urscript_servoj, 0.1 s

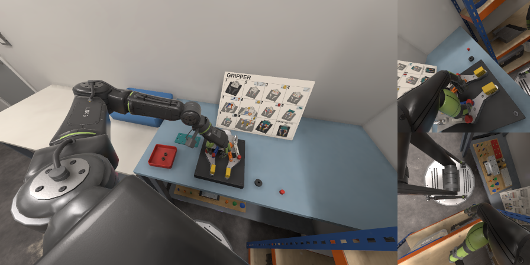R joints -63 8 -1 140 0 -80 -43, 1 -251 756, -43 -49 -76, 48 59 -65, 96, tips 15 -12 123, 21 106 124, 4 106 125, -13 107 122, -28 104 102. L joints 80 63 -96 122 83 -43 -9, 383 148 935, 1 -1 -100, -39 92 -1, 31, tips 15 -24 125, 24 -69 126, 6 -70 125, -10 -41 64, -21 -39 58. Torso joints 459. Base. Head 33 49. Camera 84 44 1425, 55 36 -76, 55 -84 0
servoj([-1.1047, 0.1331, -0.0249, 2.4479, 0.0083, -1.3998, -0.7467]) # right
rq_move(0) # right
set_thumb([0.015, -0.012, 0.123]) # right
set_index([0.021, 0.106, 0.124]) # right
set_middle([0.004, 0.106, 0.125]) # right
set_ring([-0.013, 0.107, 0.122]) # right
set_little([-0.028, 0.104, 0.102]) # right
servoj([1.3952, 1.0929, -1.6829, 2.1365, 1.4479, -0.7422, -0.1535]) # left
rq_move(172) # left
set_thumb([0.015, -0.024, 0.125]) # left
set_index([0.024, -0.069, 0.126]) # left
set_middle([0.006, -0.070, 0.125]) # left
set_ring([-0.010, -0.041, 0.064]) # left
set_little([-0.021, -0.039, 0.058]) # left
set_torso([0.459])
set_base([0.000, 0.000, 0.0000])
set_head([0.5781, 0.8567])

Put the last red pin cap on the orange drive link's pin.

servoj([-1.1014, 0.1332, -0.0249, 2.4407, 0.0091, -1.3959, -0.7470]) # right
servoj([1.4198, 0.9709, -1.6845, 2.1228, 1.3921, -0.7610, -0.0384]) # left
rq_move(167) # left
set_thumb([0.015, -0.022, 0.125]) # left
set_index([0.024, -0.070, 0.126]) # left
set_middle([0.007, -0.071, 0.125]) # left
set_ring([-0.010, -0.041, 0.066]) # left
set_little([-0.022, -0.040, 0.059]) # left
set_torso([0.461])
set_base([0.000, 0.000, -0.0002])
set_head([0.5770, 0.8565])
